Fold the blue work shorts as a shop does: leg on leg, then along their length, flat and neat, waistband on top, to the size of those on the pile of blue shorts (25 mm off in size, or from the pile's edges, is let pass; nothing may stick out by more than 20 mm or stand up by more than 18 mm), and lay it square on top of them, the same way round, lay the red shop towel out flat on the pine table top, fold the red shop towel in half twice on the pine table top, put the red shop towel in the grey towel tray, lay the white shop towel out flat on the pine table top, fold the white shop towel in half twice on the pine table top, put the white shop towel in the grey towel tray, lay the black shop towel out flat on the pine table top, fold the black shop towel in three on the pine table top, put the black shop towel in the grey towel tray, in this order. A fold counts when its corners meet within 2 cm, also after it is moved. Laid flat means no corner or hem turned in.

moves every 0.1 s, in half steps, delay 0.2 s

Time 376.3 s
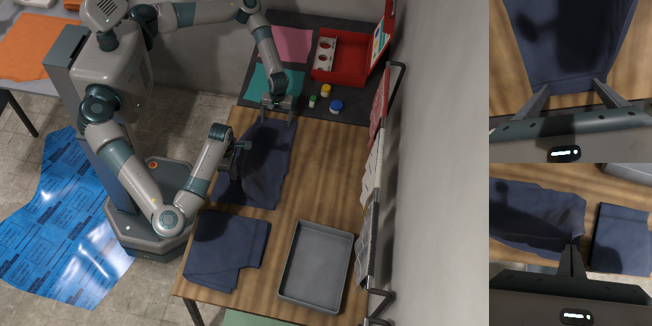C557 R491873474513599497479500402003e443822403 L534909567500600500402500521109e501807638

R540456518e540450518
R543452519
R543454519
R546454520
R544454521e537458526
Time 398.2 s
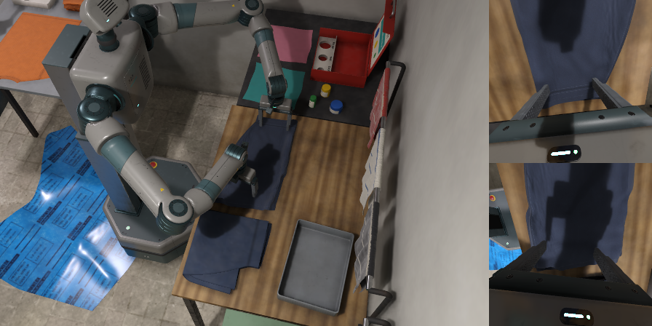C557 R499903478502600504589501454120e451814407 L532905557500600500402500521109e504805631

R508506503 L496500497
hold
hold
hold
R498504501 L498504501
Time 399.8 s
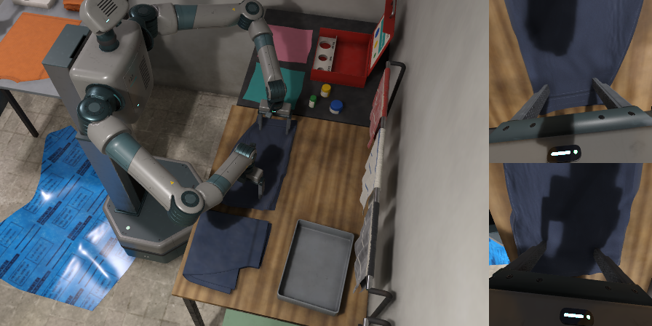C557 R502909479500600500589500454120e455816412 L532909556500600500402500521109e504808630

R527502500500482500500 L472502520500482500500e494502519
R532502502500478500500 L469502522500478500500
R533502504500476500500 L467502523501476502500
R534502506500476500500 L466502521501476502500
R534502506499476498500 L465502520501476502500
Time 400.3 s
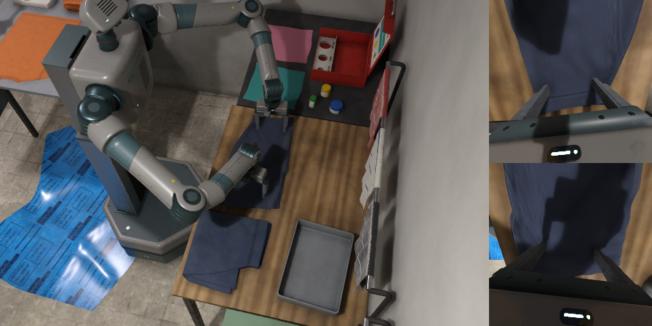C557 R507909479500600500594500466120e458815415 L527909560501600500400501508109e503807634

R535502507500476500500 L465502520500478500500
R534502510500476500500 L464502518500478500500
R536502509500478500500 L466502517500476500500
R535502507499478498500 L467502514501476502500
R534502506500478500500 L465502511501476502500
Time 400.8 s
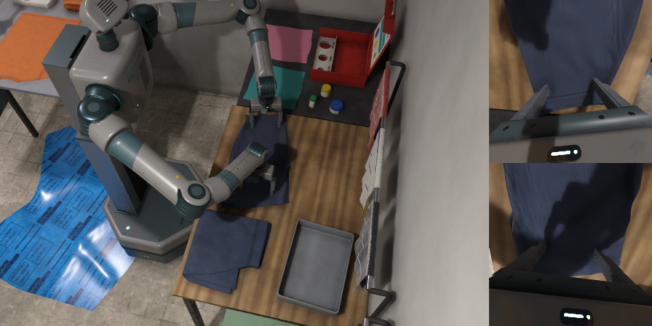C557 R513909480500600500598500480120e461815420 L521909563501600500400501494109e501808639

R533502504502476499500 L464502504501478502500
R533502504502476499500 L462502501500476500500
R530502503499476498500 L463502498500478500500e499502503
R525502501499480498500 L468502498500480500500e500502500
R521502501500484500500 L474502497501486502500
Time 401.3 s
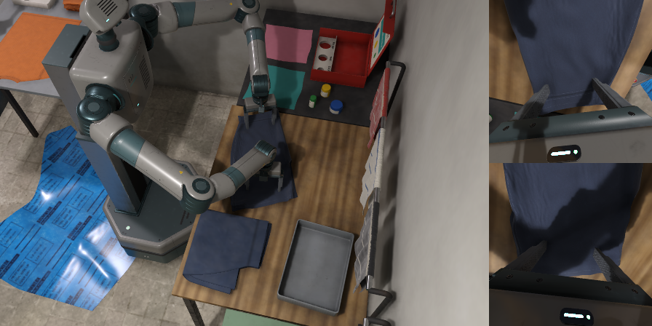C557 R520909482500600500600500496120e464815424 L515909564501600500403501478109e500809641

L483502497501490502500
hold
hold
hold
R504502500500496500500 L488502499498496501500
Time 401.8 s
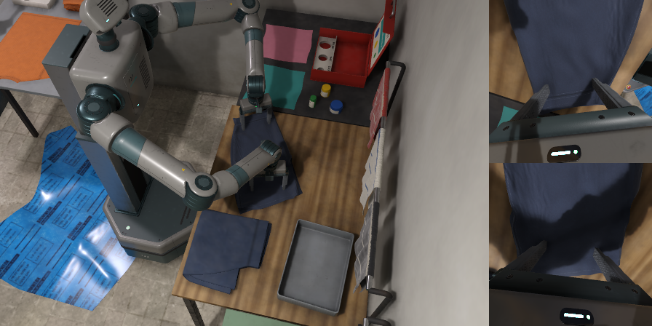C557 R524909482500600500600500505120e465815425 L511909564500600501405501470109e500809641

R512502501500490500500 L481502498498490501500
R522502505500484500500 L474502497500484500500
R528502506499480498500 L469502495500480500500
R531502509499478498500 L465502493500478500500
R531502509500476500500 L462502490500476500500
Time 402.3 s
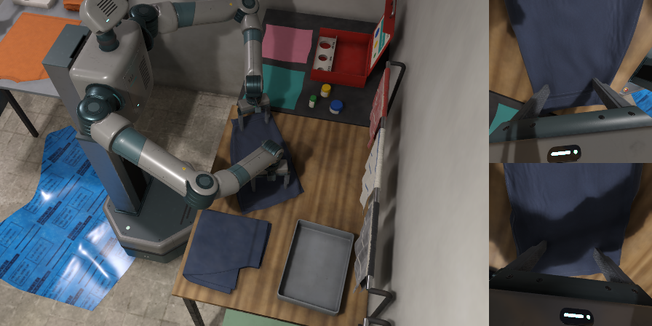C557 R527909482500600500599500512120e467815428 L508909563501600500407501463109e499810642

R534502510500474500500 L462502487501474502500
R532502511500474500500 L462502486501474502500
R533502513500474500500 L463502485501474502500
R530502512500476500500e519500538 L463502483498476501500
R531502514502476499500 L463502483498476501500
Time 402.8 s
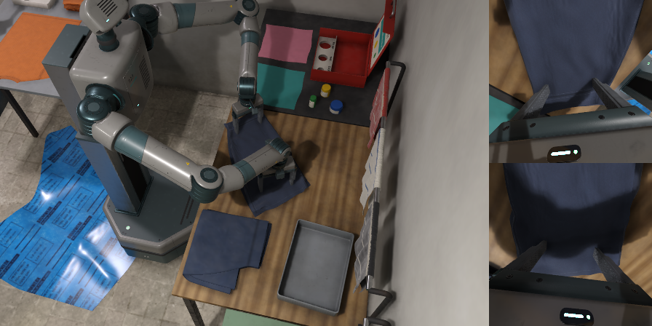C557 R533909484500600500596500529120e470815434 L502909561500600501415501447109e499813640

R529502514501476497500 L464502482500476500500
R529502517499474498500 L465502479500476500500
R529502517499474498500 L466502477500476500500
R529502519500474500500 L466502477498474501500
R528502520500476500500 L466502477501474502500
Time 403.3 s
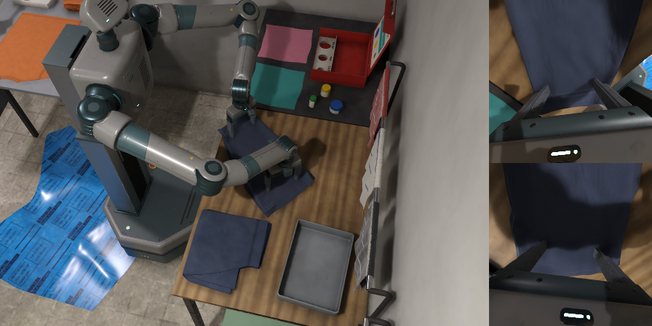C557 R540909487500600500589500545120e473815440 L495909557501600500425501434109e500816638

R526502521500476500500 L468502476501474502500
R524502522500476500500 L469502473500476500500
R524502522502474499500 L471502472500476500500e506514472
R525502523502474499500 L471502472498476501500
R523502524500474500500 L472502471498476501500
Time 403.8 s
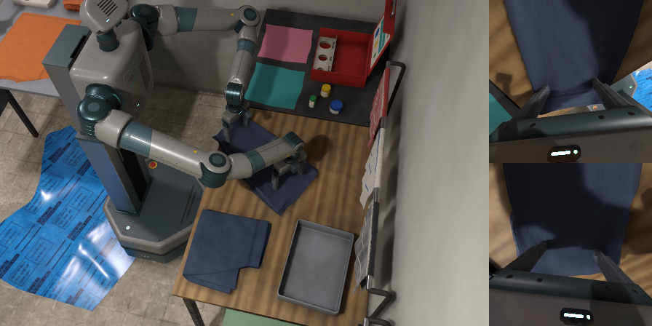C557 R546909491500600500579500561120e476816448 L489909552501600500439501421109e500820633

R522502527499476498500 L472502471500474500500
R520502528499476498500 L474502470500474500500
R520502528499476498500 L473502469500474500500
R520502526500474500500 L477502467498476501500
R519502529500474500500 L477502467498476501500
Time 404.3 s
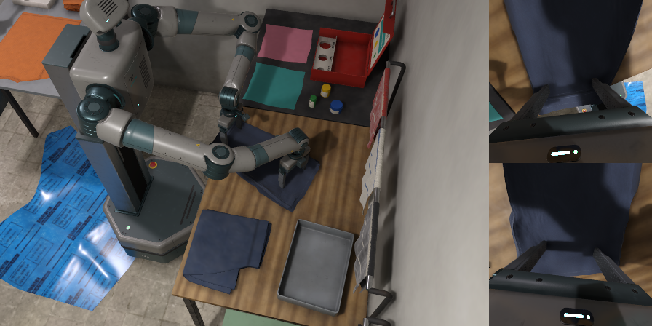C557 R551909496500600500569500572120e479817457 L484909547500600500453501412109e501823627

R517502530502474499500 L479502466500476500500
R515502530502476499500 L479502466500476500500
R515502530500476500500 L480502465500476500500
R515502530500476500500 L483502466500476500500
R512502528499478498500 L485502470498478501500
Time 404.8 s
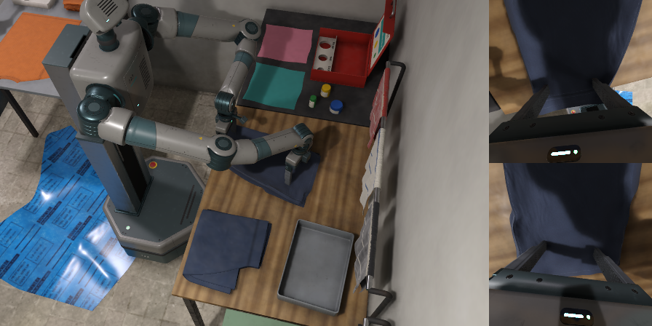C557 R555909502500600500555500583120e480818467 L480909540501600500468501405109e502827620

R506502521499484498500 L488502477498484501500
R502502513499490498500 L491502487500490500500
L494502492
hold
hold
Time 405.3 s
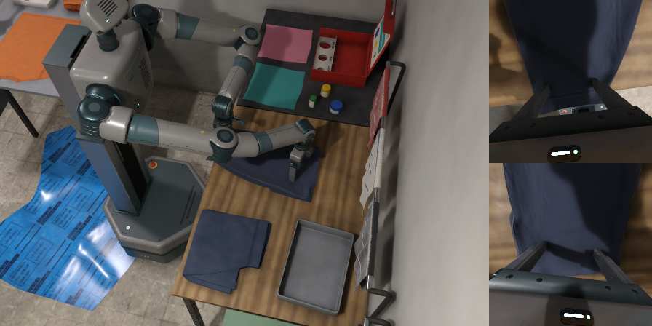C557 R557909506500600500546500589120e481818473 L479909536501600501479501402109e501830616

hold
R491490495502504499495 L497490499
R487476491502510499490e502482472 L497478499e507482501
R480456481500520500500 L497462499
R474438479500526500490 L496448497
R470428475500528500493 L497440499
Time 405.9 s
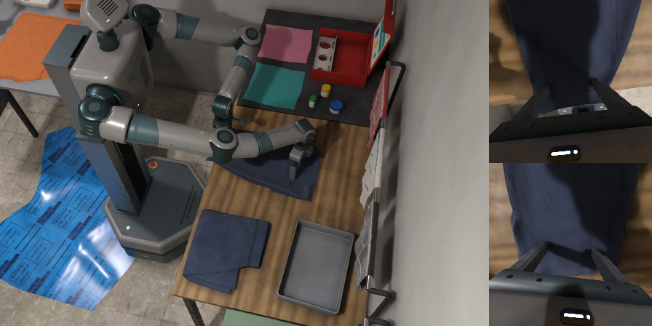C557 R556908505500600500549500587110e481816468 L479908536500600500479500402109e502828616

R470430475501528502500 L497440499
R475440477501524502497 L498450501
R480454483501520502500 L500462500
R487472491 L500476500
hold
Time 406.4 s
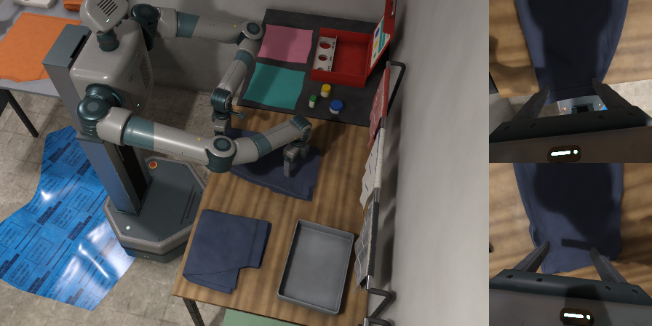C557 R551895500500600500564500577100e480808455 L479897536501600500479500402109e504821616

R496494500
hold
hold
hold
hold
hold
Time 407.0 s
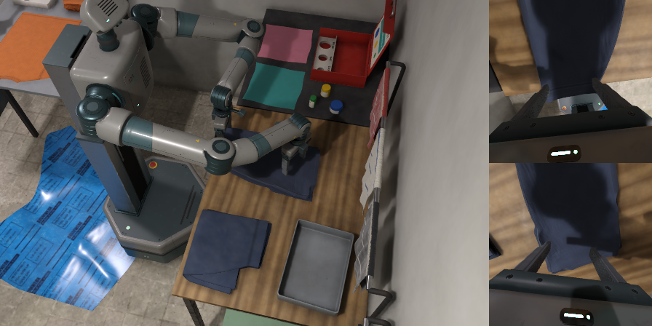C557 R550892499500600500567500574100e480807454 L479895536500600500479500402109e504821615

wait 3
B497501500
B487505500
B472510500
B458515499
B448518499
R492492502 B443520500
L498500501 B443520500
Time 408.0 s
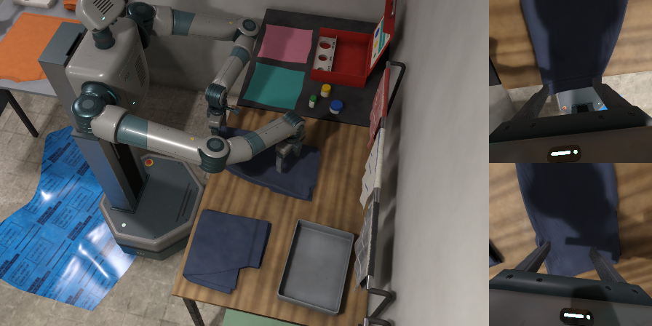C557 R539893506500600500567500574100e466806461 L468895542500600501479501402109e491821624

B449519499
B458516499
B471511500
B485505500
hold
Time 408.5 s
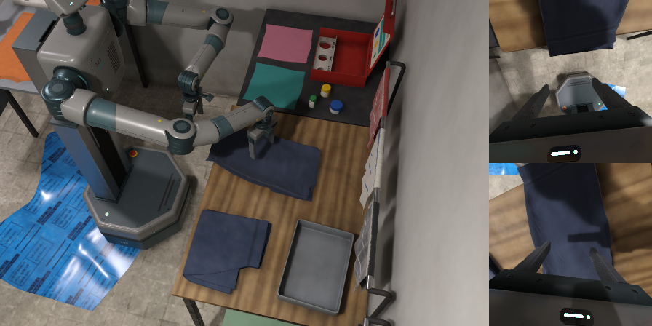C557 R515892521500600500567500574100e444807476 L443895557501600500479500402109e469821637

L502500495501500502500
hold
hold
hold
hold
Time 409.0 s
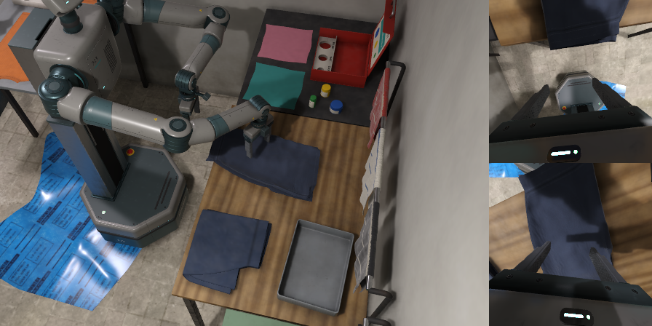C557 R514893521500600500567500574100e443807476 L443895558500600501479500402109e468821638

hold
hold
hold
hold
hold
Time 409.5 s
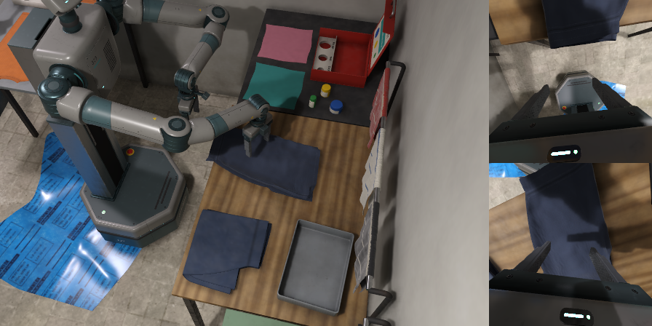C557 R513893521500600500567500574100e443807476 L442895558500600500479500402109e468821638

R488494495500504500500 L499496503498506496500
R479490490503508501497 L505492506497512495495
R469486482504514503500 L510488511494520492500
R460482478505518502497 L512486514492526488496
R454482476504520503500 L512486514491530487500
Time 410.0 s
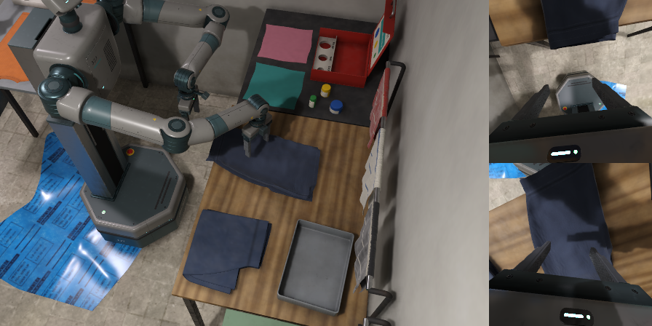C557 R512892521500600500569500572097e442806473 L443894559502600499475500403104e468820639

R452482475504522504500 L513488516491532487497
R453482477504522504500 L512488514491534487500
R454484478506522504495 L514488515491532487496
R453486481506522504500 L513488513490532485500
R452488484506522504500 L513490512490532485497
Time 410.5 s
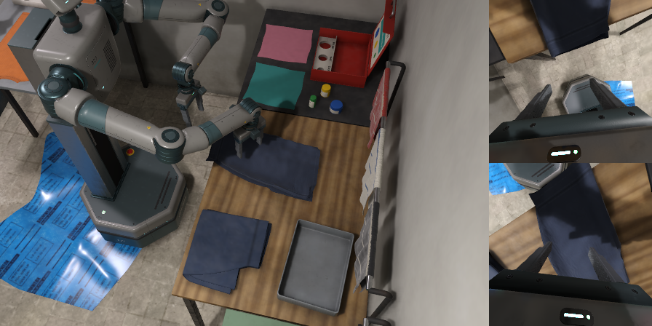C557 R503889516498600504579499561089e437805460 L446892562509599492454497411093e467817647

R452490484504522504500 L512492510490532485500
R453490486504522504495e478496460 L512492510491532487496
R453490490504522504500e480498465 L511492508491532487500
R453492492506522504500e480496465 L511494508489532487496
R455494495506522504500 L508494507489532487500
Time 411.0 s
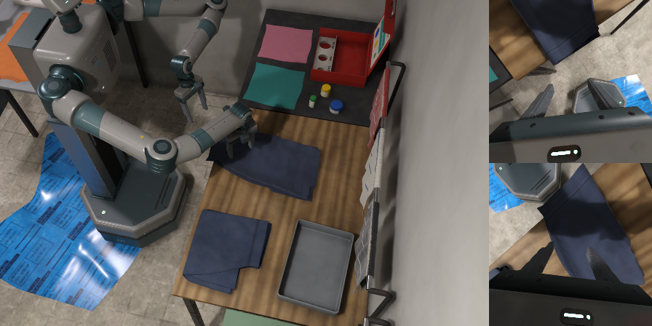C557 R494887512497600508588499548084e432804450 L449890564516597482435497424086e465815656

R456496497506520504496 L509496504491532487497
R456496502505520502500 L508496503493532486500e489486532
R456496506504520498500 L506498499494532483500
R458498505504520491500 L506498499499528480500
R457500508504518485496 L505500497504526478496
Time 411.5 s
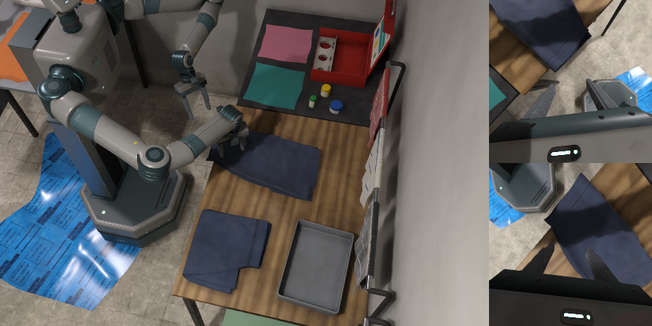C557 R485886512497599512594499534080e427804443 L451889565520594471419500442079e462813664

R457502508505518479500 L505500497510524475500
R456502511504516478500 L504502496512524474500
R454504512504516476500 L504502496512524474500
R453504514504516476495 L503504496510524475496
R453506514504516478500 L504506498510524475500
